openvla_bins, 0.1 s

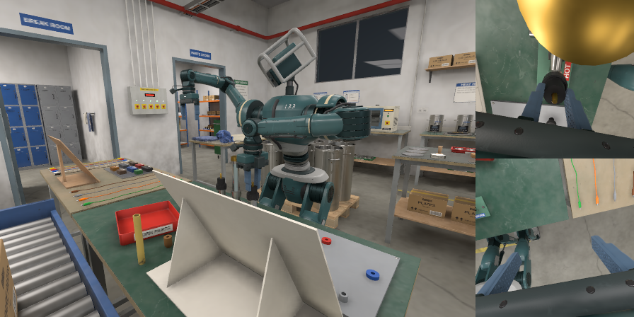R -250 -214 1199, 2 98 20, -72 -13 68, 110. L 54 99 815, 1 98 22, 78 -14 61, 31. Base. Camera 395, -2 -98 -20

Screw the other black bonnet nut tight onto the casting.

128 128 128 128 128 128 255 128 128 128 127 165 136 46 128 128 128
